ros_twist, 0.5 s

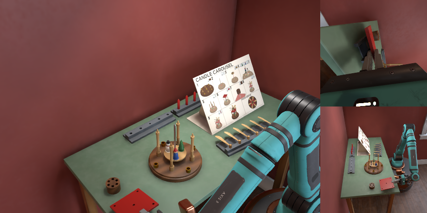R 374 640 53, 98 -6 -21, 21 -1 98, 8. Camera -178 1022 961, 63 -55 -56, -68 -74 -4

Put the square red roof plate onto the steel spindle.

twist: {linear: {x: 0.002, y: -0.009, z: 0.076}, angular: {x: -0.01, y: -0.01, z: 0.00}}
gripper: {position: 0.000}
